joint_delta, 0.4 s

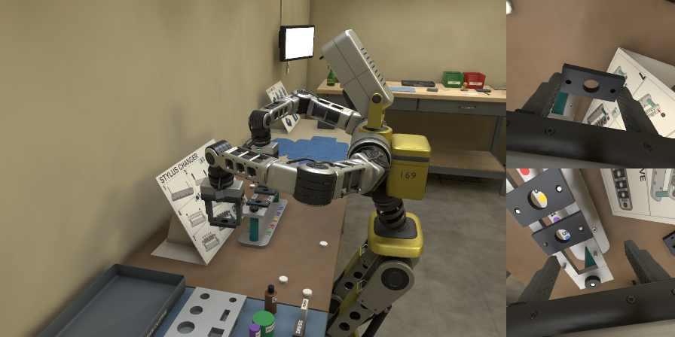R joints 105 18 -97 95 103 -95 -4, 415 -49 159, -3 -14 -99, 98 -19 0, 86. L joints 119 69 -115 100 -71 85 121, 428 337 160, 1 -17 -99, 100 5 0, 73. Torso joints 402. Base. Camera 63 1332 707, 26 -90 -35, -96 -27 0

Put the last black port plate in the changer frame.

R482559481414484515524503 L513405506605527442671490 B500500500
